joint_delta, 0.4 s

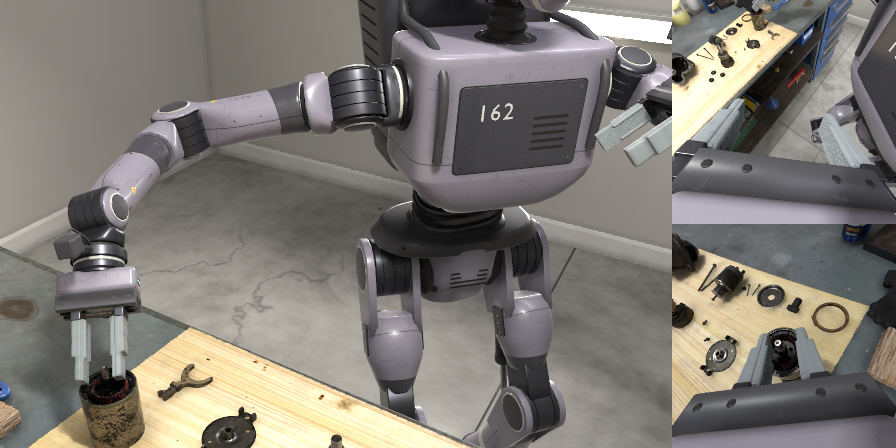R joints 122 112 -120 88 -81 41 -26, 397 -666 104, 78 -5 -62, -8 -100 -1, 32. L joints 69 29 -34 116 -74 87 -27, 346 39 309, -8 -79 -61, -95 25 -20, 94. Torso joints 370. Camera 1074 -551 662, -84 22 -49, 25 97 1

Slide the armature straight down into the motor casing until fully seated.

R506522536518479543510562 L498500500501499499499500
